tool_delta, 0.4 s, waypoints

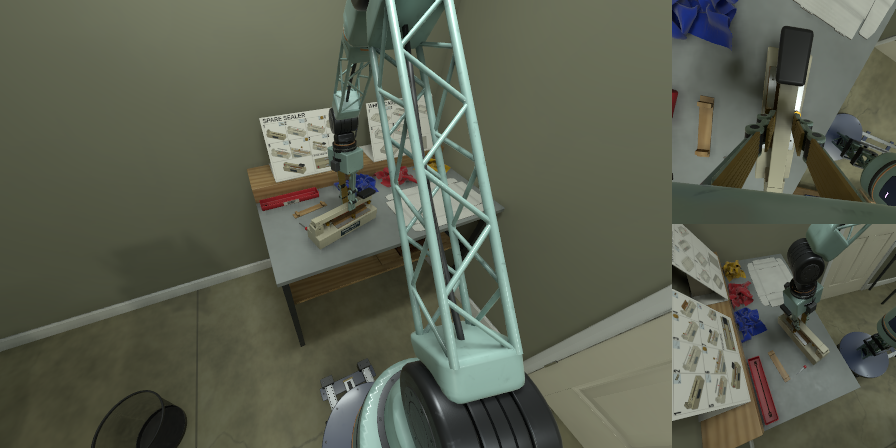R 52 660 781, 8 99 -13, 61 -16 -78, 31. Camera 792, 0 71 70, 100 0 0

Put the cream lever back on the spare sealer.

R500504508517500501492
